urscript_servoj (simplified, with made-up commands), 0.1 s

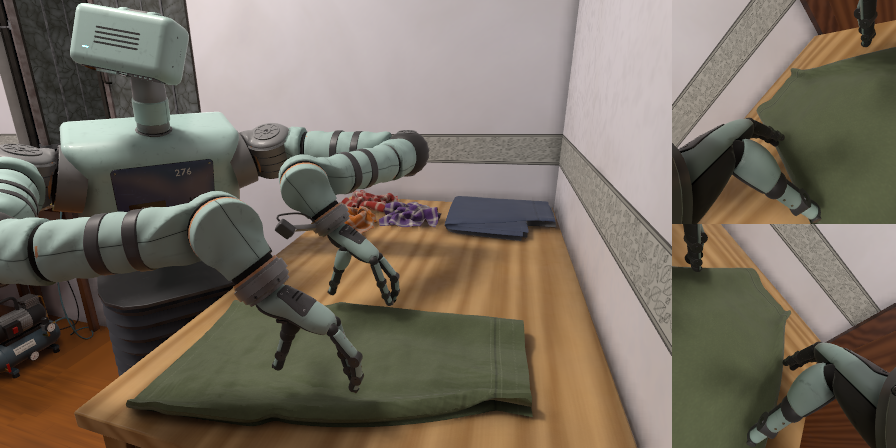R joints 98 27 -64 71 86 -71 44, 650 75 834, 0 0 -100, 75 66 0, 81, tips 13 -11 103, 18 86 105, 3 90 105. L joints 86 69 -64 128 105 -133 163, 515 225 833, -1 -1 -100, -77 -64 1, 81, tips 13 11 103, 18 -88 105, 3 -89 105. Torso joints 117. Base. Camera 1046 -102 1160, -84 45 -31, 49 87 -4
right: servoj([1.7123, 0.4663, -1.1199, 1.2333, 1.4946, -1.2433, 0.7742])
right: rq_move(0)
right: set_thumb([0.013, -0.011, 0.103])
right: set_index([0.018, 0.086, 0.105])
right: set_middle([0.003, 0.090, 0.105])
left: servoj([1.5004, 1.2036, -1.1206, 2.2300, 1.8251, -2.3248, 2.8442])
left: rq_move(0)
left: set_thumb([0.013, 0.011, 0.103])
left: set_index([0.018, -0.088, 0.105])
left: set_middle([0.003, -0.089, 0.105])
set_torso([0.117])
set_base([0.000, 0.000, 0.0000])

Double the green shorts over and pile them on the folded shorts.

right: servoj([1.6921, 0.4557, -1.1477, 1.2217, 1.4677, -1.1961, 0.7594])
right: rq_move(2)
right: set_index([0.018, 0.089, 0.104])
right: set_middle([0.003, 0.089, 0.105])
left: servoj([1.4544, 1.1801, -1.1304, 2.2234, 1.7561, -2.3040, 2.8418])
left: set_thumb([0.013, 0.011, 0.104])
left: set_index([0.018, -0.089, 0.105])
set_base([0.000, 0.000, -0.0001])
